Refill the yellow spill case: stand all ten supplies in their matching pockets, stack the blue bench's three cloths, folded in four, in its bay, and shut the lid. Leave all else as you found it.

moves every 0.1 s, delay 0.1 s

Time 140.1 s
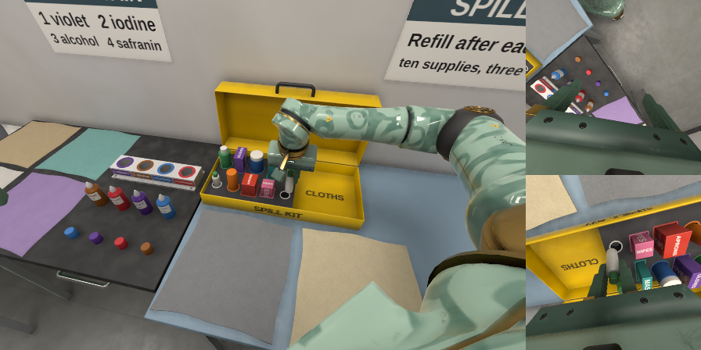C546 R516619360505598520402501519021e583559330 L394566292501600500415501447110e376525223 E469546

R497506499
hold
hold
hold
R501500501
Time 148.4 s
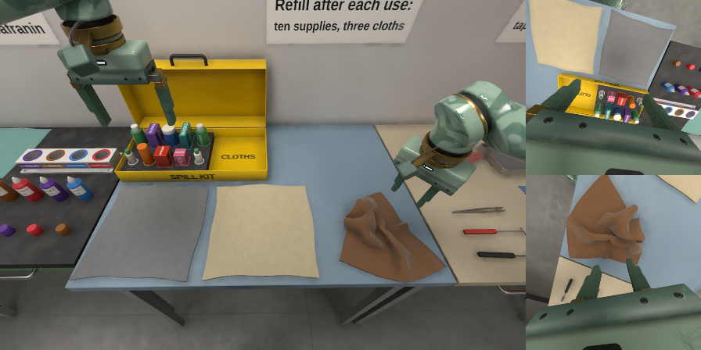C549 R578604327506600506434500575045e625552272 L442565338501600500400501500110e390524289 E500549

R491502500500504500500 L505510497500508500500
R488503500500505501500 L507512497500511500493
R485504500500506501500 L508515496500513500500
R483504500500507501500 L509517496500515500495
R481505500500507501500 L510519496500516500500
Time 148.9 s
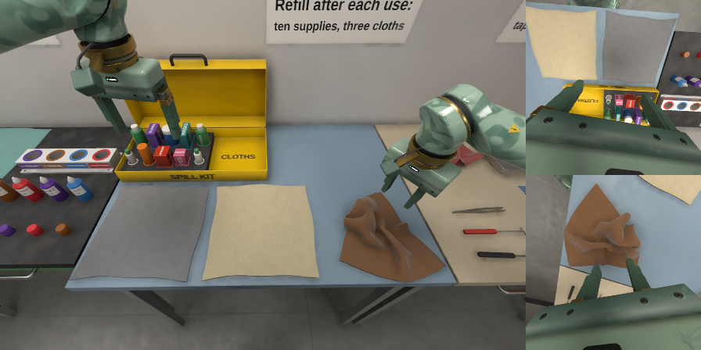C549 R572606327506600505441499581045e622554275 L446572336500600499402500520096e391530290 E500549

R480505500499507501503 L510519495500516500495
R481505500499507501500 L510519495500517500500
R481504500500508501500 L510520495500517500496
R481504500500508501500 L511519495500517500500
R480505500500507501500 L511519495500517500495
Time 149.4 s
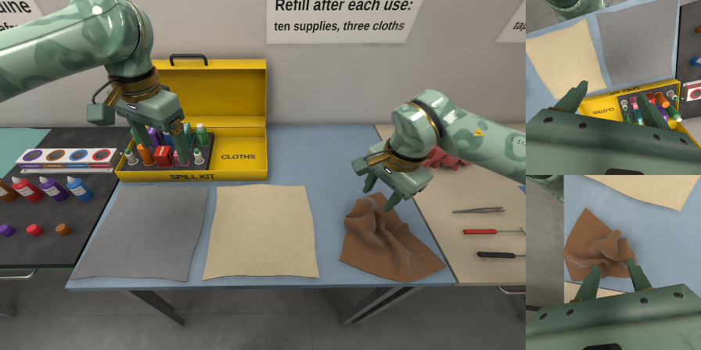C549 R560609327504600503454499589048e616558281 L452583334500600499415500552082e393538292 E500549

R481505500500507501500 L510519496501516500500
R481505500500507501500 L510520496501516500496
R481504500500508501500 L510520495500517500500e506521502
R480504500500508501500e487503511 L510519495500517500495e506521502
R480505501500507501500e487501511 L510519495500516500500e506520501
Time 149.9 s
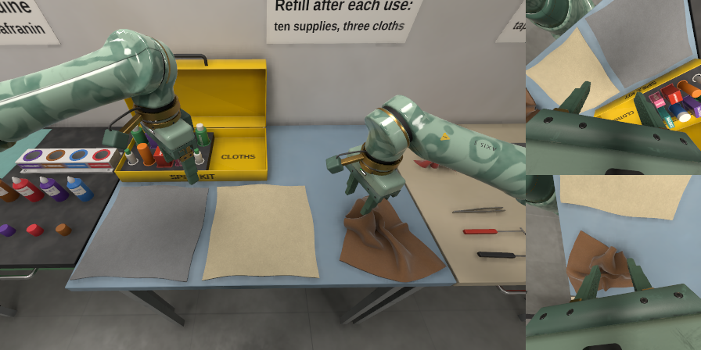C549 R551612327503600502466499594048e610561286 L457593332500600500432500573073e396548294 E500549

R481505501500507501500e487501510 L511519496500516500495
R481504500500507501500e487503509 L511519496500517500500
R481504499500507501503e487502510 L510519495500517500496
R481505500499508501500e487500510 L510519495500517500500
R481505501499508501500e487499510 L510519496501516500495
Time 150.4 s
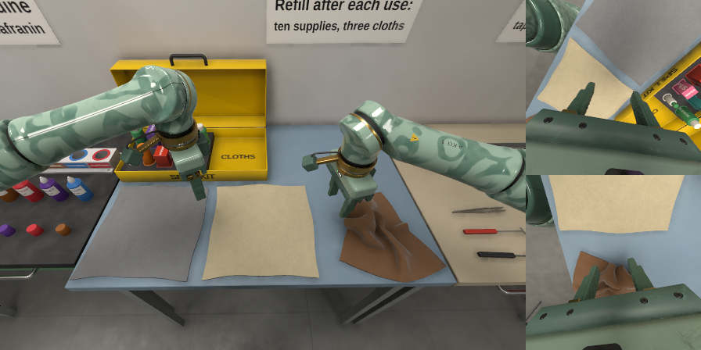C549 R541614328502600501479499598051e603562292 L463603329500600499457501590064e400557294 E500549

R481505500500507501500e486502508 L510520495501516500500
R481504500500507501500e486505507 L510520495500517500496
R481504500500507501500e486503507 L511519495500517500500
R481507500500507501500e486501508 L511521496500516500497
R483511500500506501500 L509523497500513500500
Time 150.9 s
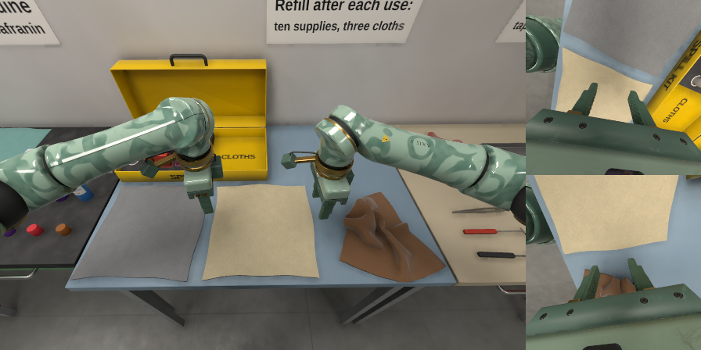C549 R531618328501600500492500600051e595563296 L468614327500600500486500599052e405567293 E500549

R486518500500505501500 L508527497500510500500
R489524500 L507529498501507500500
R492527499500502500500e492509500 L506530499
R495527499e494507500 L505528499500501499500
R496524500 L504525499
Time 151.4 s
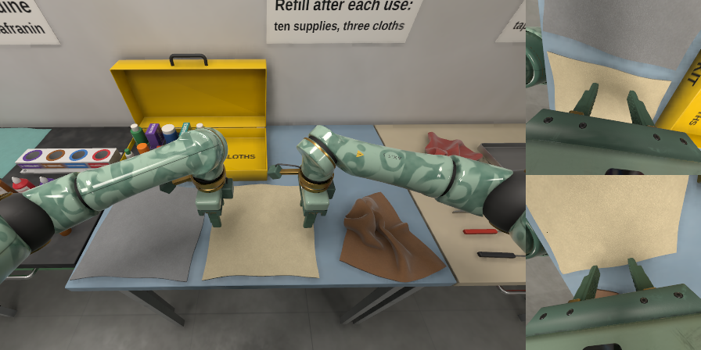C549 R525631328500600500498500600051e590568297 L472631326500600499498501600052e409577290 E500549

R497520500 L503520500
R498514500 L502514500501500500500
R499508499 L501507500
hold
L500500499
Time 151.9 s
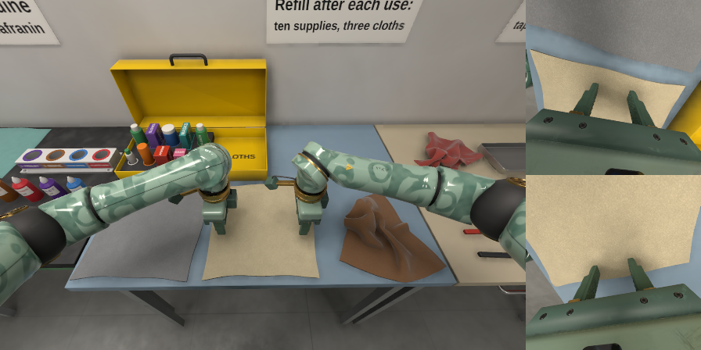C549 R524637328500600500498500600051e588571296 L473636327500600500498500600052e411581288 E500549

hold
hold
hold
L500499500
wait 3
R500502500 L501501499
R500504500 L501504499
R500505499 L500505499
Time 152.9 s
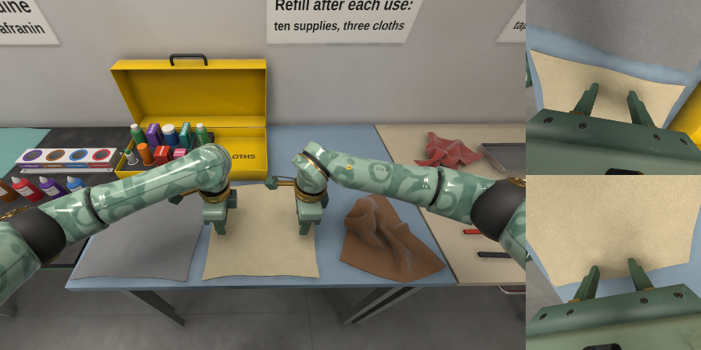C549 R524637328500600500498500600051e588572296 L473637326500600500498500600052e411581288 E500549

R500504500 L500505499
R500504500 L500505499
R500505500 L501506498
R500505499 L501506498
R500504499 L500505499
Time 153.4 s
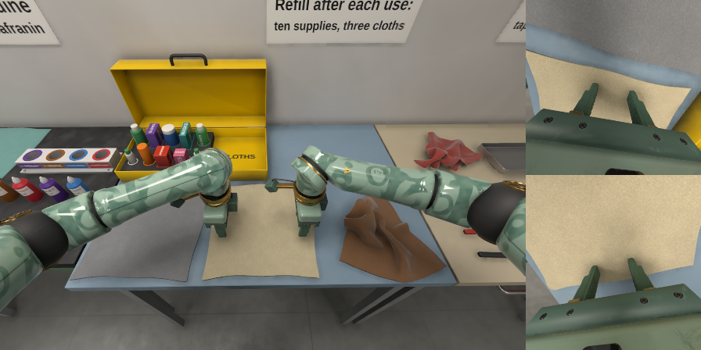C549 R524640328500600500498500600051e588573295 L473640326500600500498500600052e412583287 E500549

hold
L500502499
hold
hold
R500502500500500500495 L500502499500500500494
hold
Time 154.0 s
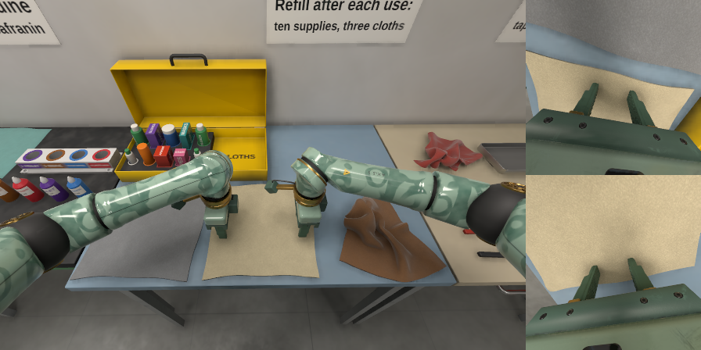C549 R524640328500600500498500600046e588573295 L473640326500600500498500600051e412583287 E500549

hold
hold
R501502499500500500495 L499502500500500500495
hold
hold
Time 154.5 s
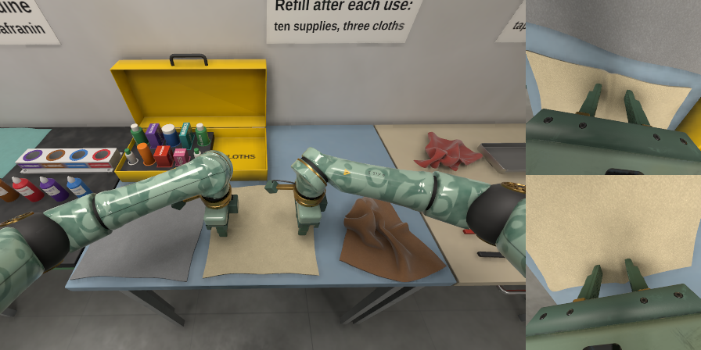C549 R524640328500600501498499600041e588573295 L473640326500600500498500600042e412583287 E500549

hold
R500502499499500500495 L499502500500500500495
hold
hold
R500502500500500500500
R500502500500500500495 L500502500500500501495
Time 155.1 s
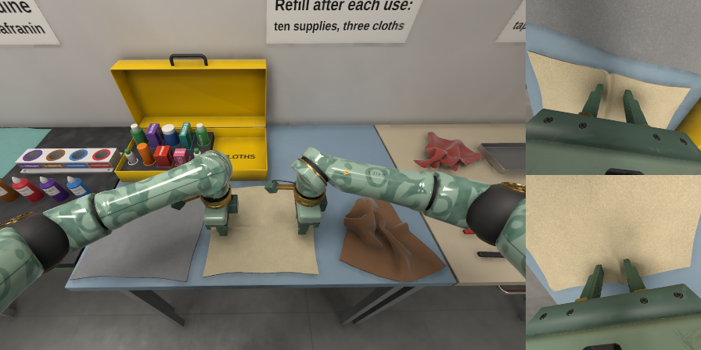C549 R524640328500600500498500600037e588573295 L473640326501600500498500600037e411583287 E500549

hold
hold
hold
R501502499500500500495 L499502500500500500495
hold
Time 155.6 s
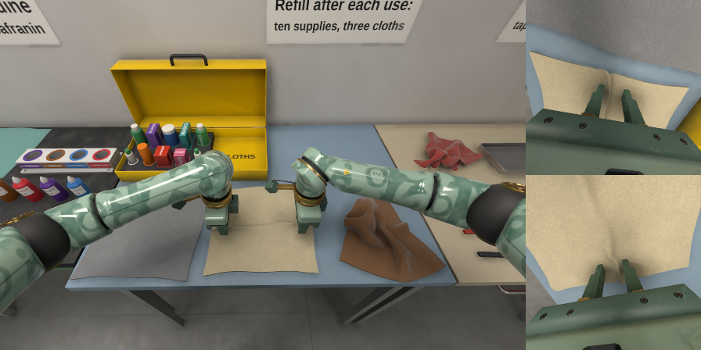C549 R524640328500600501498499600027e588573295 L473640326500600500498500600027e412583287 E500549

hold
hold
R500502500499500500495 L499502500500500500495
hold
hold
hold
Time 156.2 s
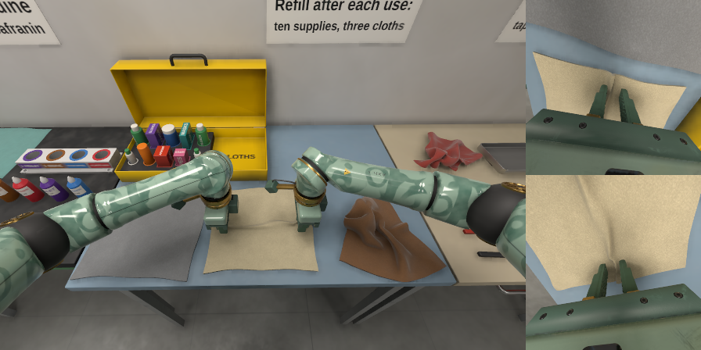C549 R524640328500600500498500600022e588573295 L473640326500600500498500600023e412583287 E500549

R500502499500500500494 L499502500500500500494
hold
hold
hold
R501502500500500500495 L499502500500500501494
hold
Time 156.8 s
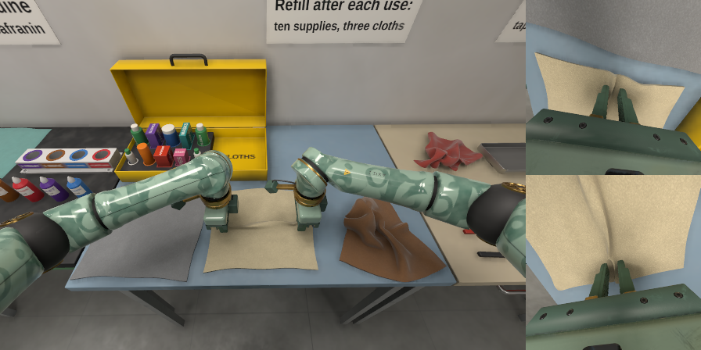C549 R524640328500600500498500600013e588573295 L473640326501600500498500600012e412583287 E500549

hold
hold
R501502500500500499496 L499502500500499500496
hold
hold
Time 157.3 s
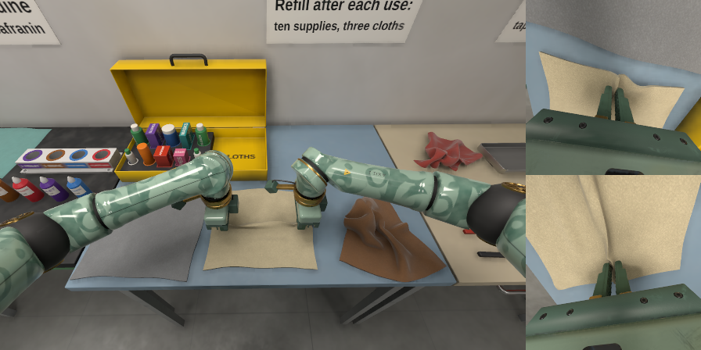C549 R524640328500600501498499600009e588573295 L473640326500600500497500600008e412583287 E500549

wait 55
R501495499 L499495500
R501488499 L499487500
R501479500500500500495 L499479500500500500495
R501474500 L499474499
R501471499 L499472499
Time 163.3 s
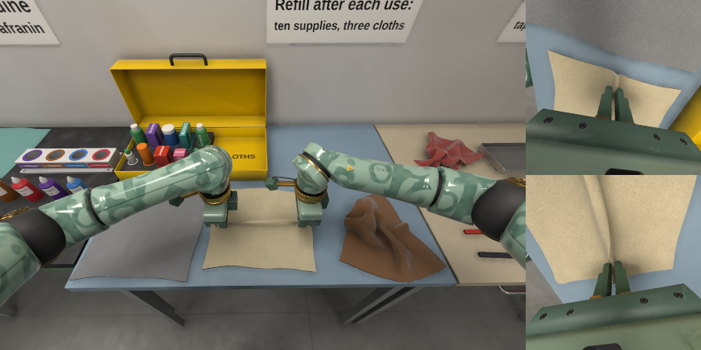C549 R525634328500600501498499600005e589569296 L473634326501600500497500600004e410579289 E500549

R501471499 L499472500
R501472500 L499472501
R500472501 L499472501
R500472505 L499472504
R500474509e498487505 L499474508e503485508
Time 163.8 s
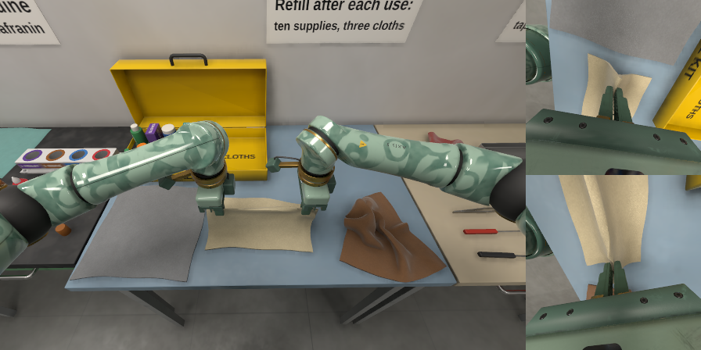C549 R525617329500600501498499600005e591560299 L473618327501600500497500600004e408570294 E500549

R500477513e496488505 L499476513
R500480516e494488506 L500479517
R500484520 L500484520
R500489523 L499489523
R500494526 L499494525
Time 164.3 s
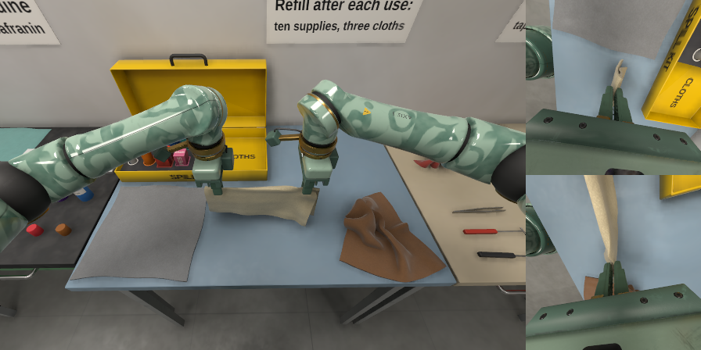C549 R524608337500600500498500600005e587554302 L473609335501600500497500600004e411564298 E500549

R500497525 L500497525
R500498521 L500498521
R500499516 L499498516
R500500508 L499499508
L500500503
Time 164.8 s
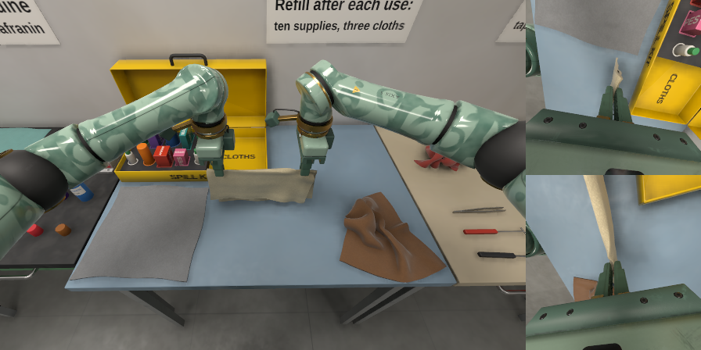C549 R524607348500600500498500600005e582552304 L472607346501600499497501600004e416562300 E500549

R501499500
L500500499
hold
hold
hold
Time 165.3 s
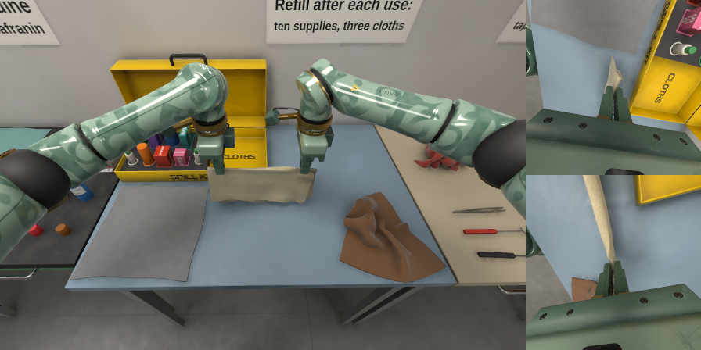C549 R524607348500600500498500600005e582552304 L472607346501600500497500600004e417562300 E500549

hold
hold
hold
hold
hold
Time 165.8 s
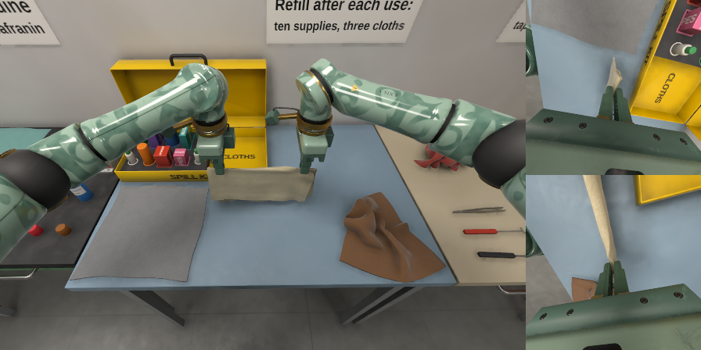C549 R524607348500600500498500600005e582552304 L472607346501600500497500600004e417562300 E500549

hold
hold
hold
hold
hold
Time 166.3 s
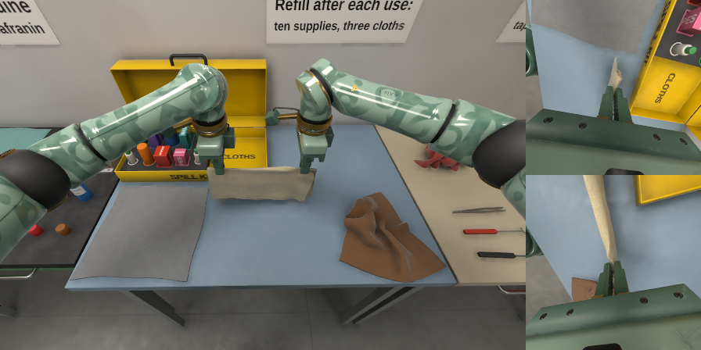C549 R524607348500600500498500600005e582552304 L472607346501600500497500600004e417562300 E500549

hold
hold
hold
hold
hold
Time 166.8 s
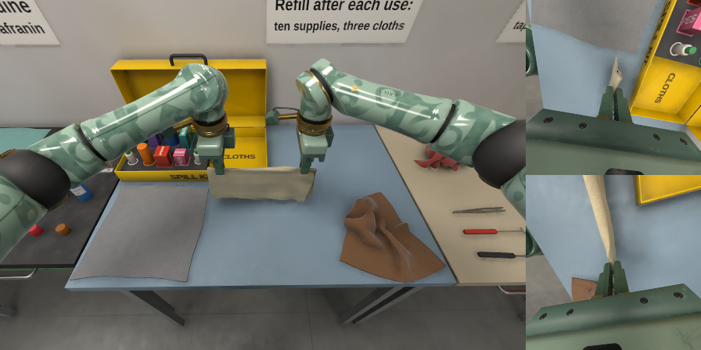C549 R524607348500600500498500600005e582552304 L472607346501600500497500600004e417562300 E500549

hold
hold
hold
hold
hold
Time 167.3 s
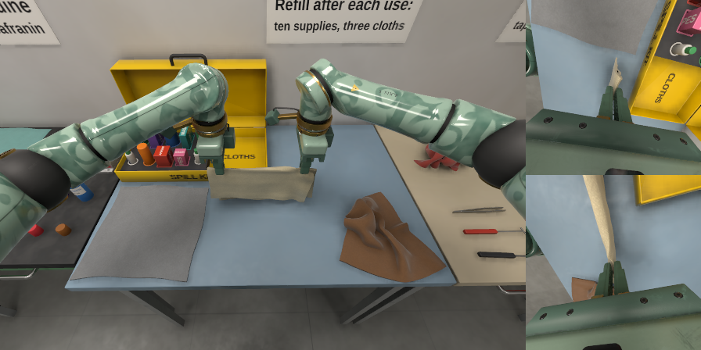C549 R524607348500600500498500600005e582552304 L472607346501600500497500600004e417562300 E500549

hold
hold
hold
hold
R500503495501500500500 L499503495501500501500
R500507490502500500500 L500507490502500501500
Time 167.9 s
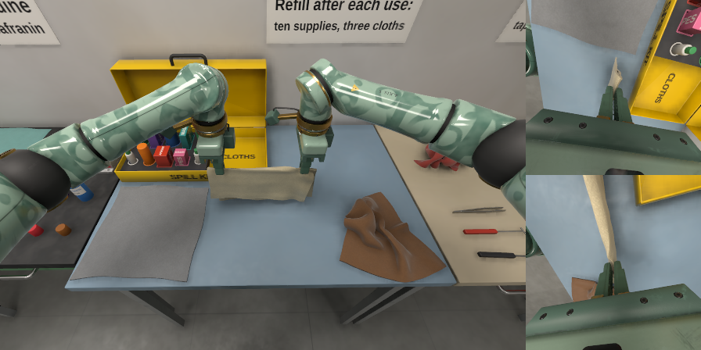C549 R524607348500600500498500600005e583552304 L472608346501600500497500600004e416563300 E500549

R501510486503500500500 L500510486503500500500
R501511484503500500500 L500511484503500500500
R501512484503500500500 L500512484503500500500
R500513485504500500500 L500512485504500500500
R500513485505500500500 L500513485505500500500
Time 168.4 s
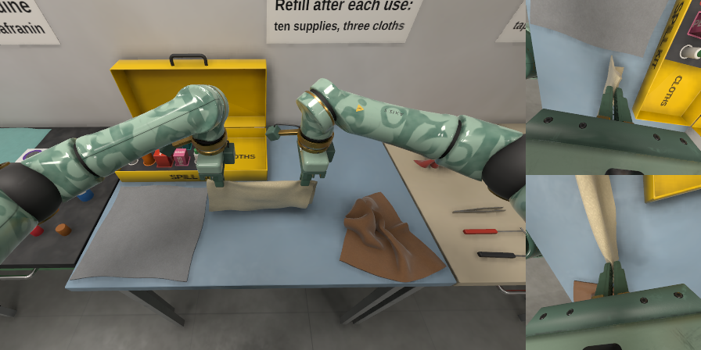C549 R525613341500600506498494600004e588557301 L472613339500600506497494600004e411568296 E500549

R500513485506500500500 L500513485505500500500e493515489
R500512486506500500500 L501513485505500500500
R501513486506500500500e508505495 L501513486506500500500
R501513486506500500500e508504495 L500513486506501500500
R501513486506500500500e507503496 L500513486506500500500
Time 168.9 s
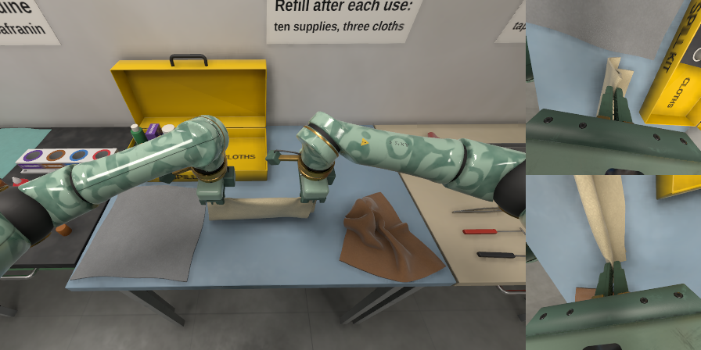C549 R525620333500599516498484599004e593561298 L473620331500599516497484599004e407575290 E500549

R500513486506500500500e506500497 L500513486506500500500
R500513486506500500500e505498498 L500514486507500500500
R500513486506500500500e504497499 L500513486507500500500
R501513486506500500500e503497500 L500513486506500500500
R501513486506500500500e501497500 L500513486506500500500
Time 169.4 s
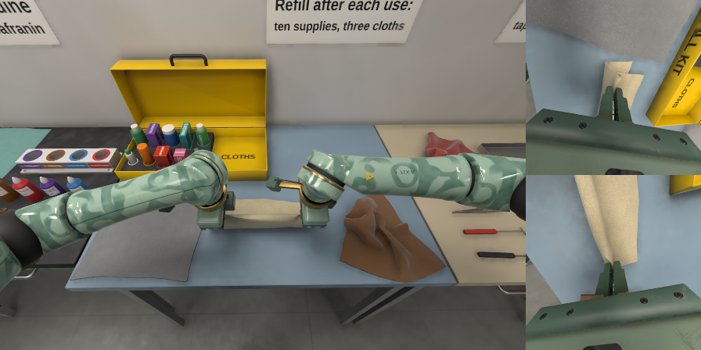C549 R525627326499596527498473596004e595560297 L473628324500596527497473596004e404581285 E500549

R500513486506500500500e500497501 L500513486506500500500
R500512485506500500500e498497502 L500513486506500500500
R500512485506500500500e492486509 L500513486506500500500
R500512486506500500500e481470517 L500512485506500500500
R500511486505500500500e470459521 L500511485505500500500
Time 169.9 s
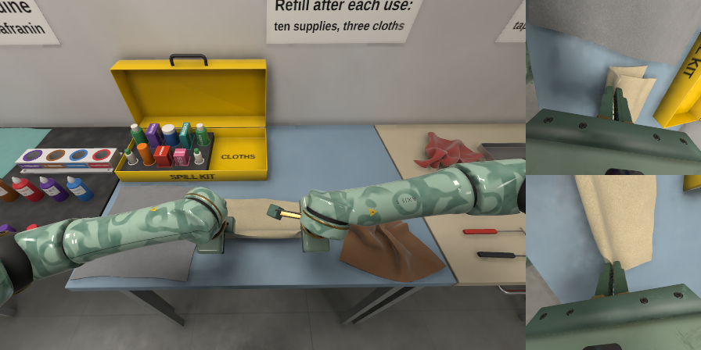C549 R525634319499593538498462593004e591554301 L473635317500593537498463593004e402587278 E500549

R500509487504500500500e463459520 L500509487504500500500
R502507490e463465515 L501507490503500500500
R503504495501501499500e476479508 L501504494502500500500
Re490492503
hold
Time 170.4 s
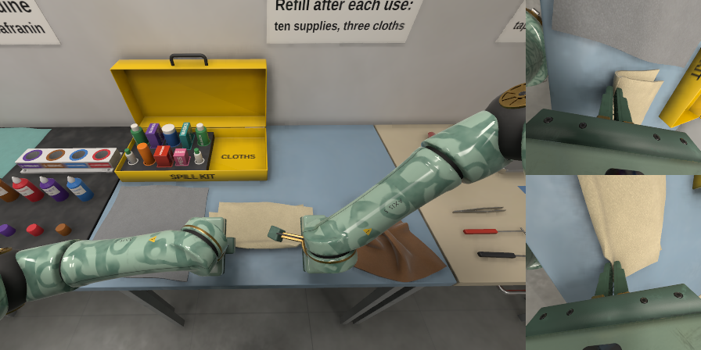C549 R525638314499590543498457590004e577540307 L473639312499591542498458591004e402590275 E500549

hold
L499499500
hold
hold
R501500500 L500500500
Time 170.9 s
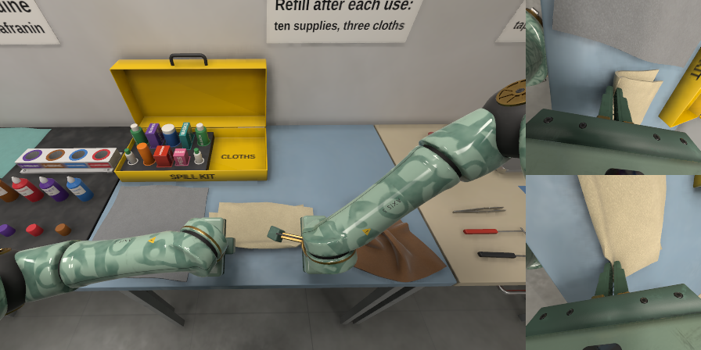C549 R525638314499591542498458591004e577540307 L473638312499591542497458591004e402590275 E500549

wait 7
R500500499500500500520 L500500500500500500520
hold
hold
L500499499
hold
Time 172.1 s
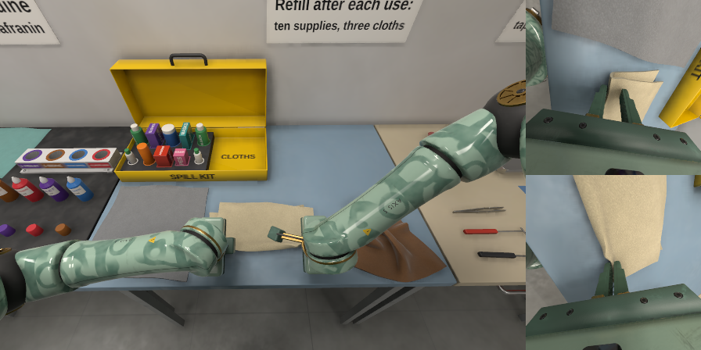C549 R525638314499591542498458591004e577540307 L473638312500591542497458591024e402590275 E500549

hold
hold
hold
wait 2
R500493497 L500493497
R501486494500500500503 L500486494500500501503
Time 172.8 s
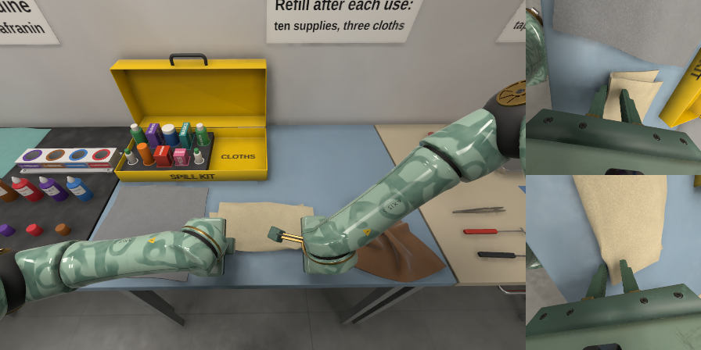C549 R525637313499591542498458591024e577539307 L473637311500591542497458591024e402590275 E500549

R503479493498500500500 L498480493499500501500
R505476494496500500504 L496477494496500500506
R510474501491500500500 L491475500491500500500
R516475507487500499504 L487474506487500500504
R517475509486500500500 L486475509486500500500
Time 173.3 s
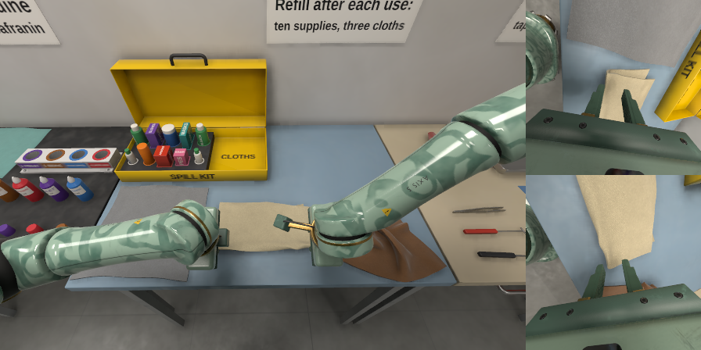C549 R530625313500595532497468595035e586528304 L470625310500595532498468595036e400584279 E500549

R515477508486500500503 L487476509486500500503
R513479507488501500500e522490488 L489479507488500500500
R511482506490501500500e520498490 L490482506490500500500
R510486505492500500500e515500492 L492486505492500501500
R507489504494500500500 L494489504494500501500
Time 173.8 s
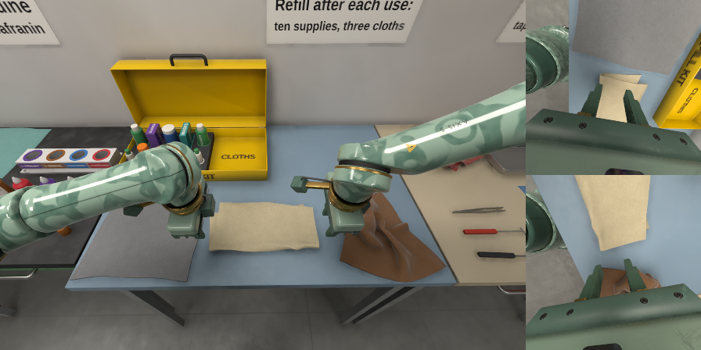C549 R537615317500599511498489599038e597523298 L464615314500599511498489599039e396573285 E500549

R504494501496500500500 L497494502496500500500
L498498500
hold
hold
L501500501501497500500
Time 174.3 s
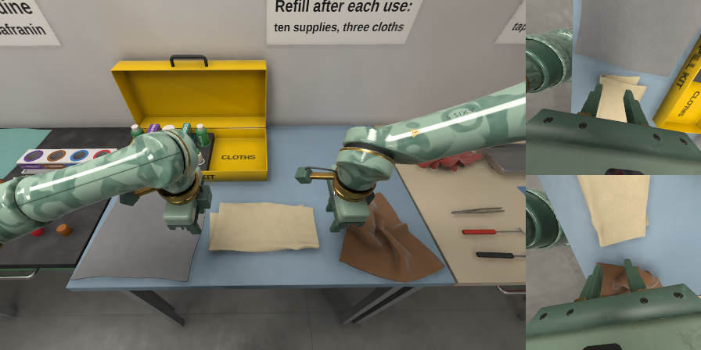C549 R537614317500600509498491600038e598523297 L463615315500600508498492600039e396571285 E500549

R500500500 L502501503500494500500
L503502505499491500500
L503503507499489499503
L503503508500487499500
L503503509500485499500
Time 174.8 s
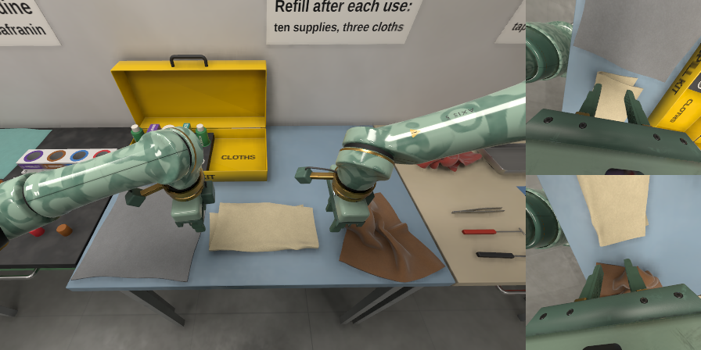C549 R537614317500600509498491600038e598523297 L464616318499600507481493598042e398571287 E500549

L504504510499484499500
L505504511499483499500
L505504511500483499500e508503506
L505503510500483499500e508503506
L504504510499484499500e508502505
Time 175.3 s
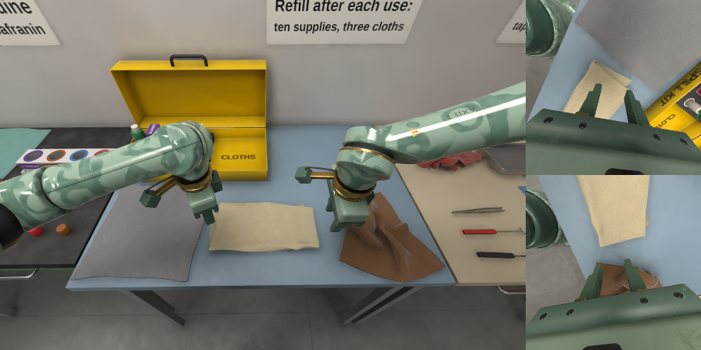C549 R537614317500600509498491600038e598522297 L467617323499600505452495587042e402571290 E500549

L504503510499484499500
L504504510500483499500
L504504510500483499500
L505504510499484499500
L505503510499484499500
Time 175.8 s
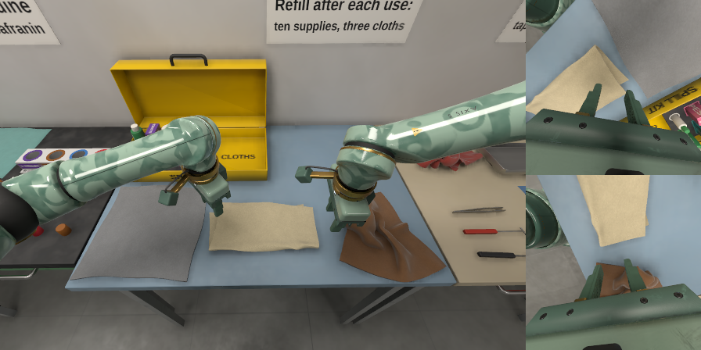C549 R537614317500600509498491600038e598522297 L469620329499600503428497569042e406570292 E500549

L505503510500484499500
L504504510500483499500
L504504510499483499500
L505504511499484499503
L505504510500484499500
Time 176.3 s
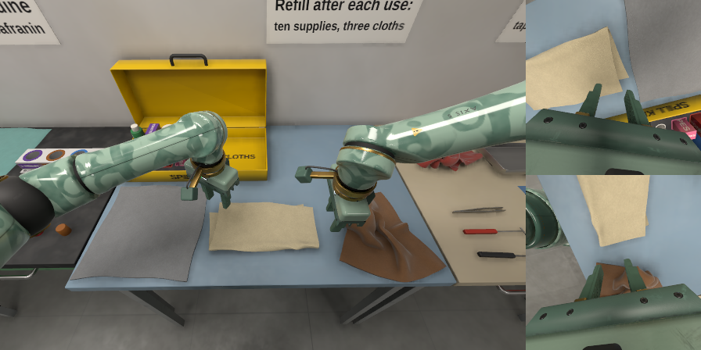C549 R537614317500600509498491600038e598522297 L471622334499600501410499544045e411570295 E500549

L505504510500483499500
L504507510500484500500
L504512509500484500500
L505519507500485499500e511512498
L504522506500486499500
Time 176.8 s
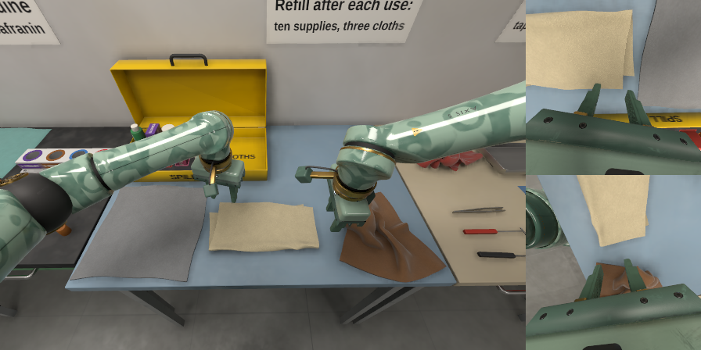C549 R537614317500600509498491600038e598522297 L474628339500600500401500516045e416572296 E500549

L504521504500488500500
L503518504501490500500
L503515502501492500500
L502511502501494500500
L501506501
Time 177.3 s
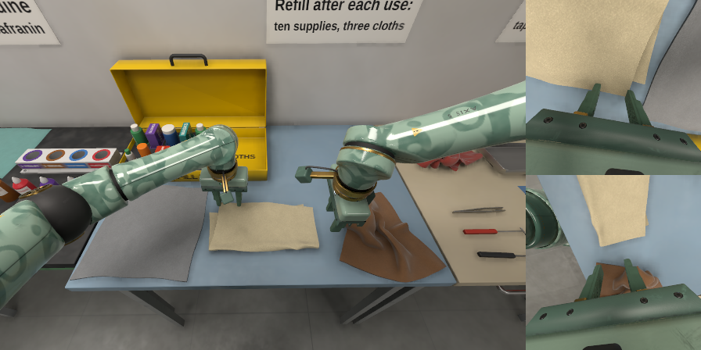C549 R537614317500600509498491600038e598522297 L475637341500600500400500498045e420576295 E500549

hold
hold
hold
L500501500
L500504500
L500505500
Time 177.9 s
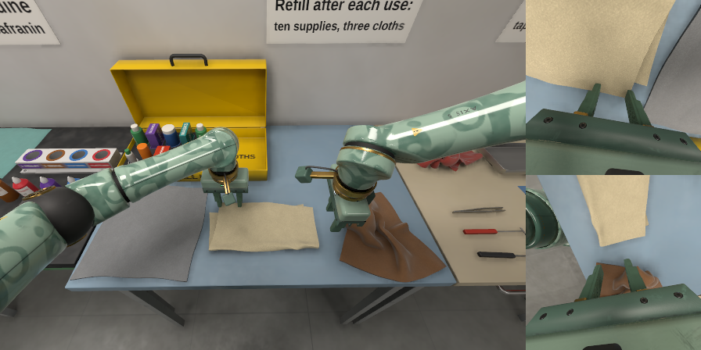C549 R537614317500600509498491600038e598522297 L476638342500600500400500498045e421577295 E500549

L500505499
L500504499500500500497
L500504500500500500509
L500503500
hold
